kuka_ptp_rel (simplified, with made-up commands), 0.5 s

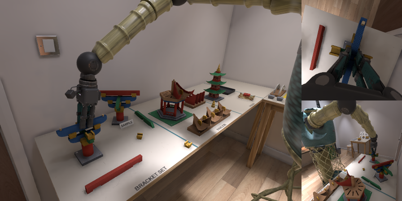R joints 101 27 49 94 100 42 -5, 783 -72 164, 8 18 -98, 91 -42 0, 15. Torso joints 815. Camera 329 357 502, 35 -86 -38, -92 -38 3

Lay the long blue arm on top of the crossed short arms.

PTP_REL {A1 -0.32, A2 -0.14, A3 -0.06, A4 -0.28, A5 -0.11, A6 -0.20, A7 -0.03}
GRIP(11.8)
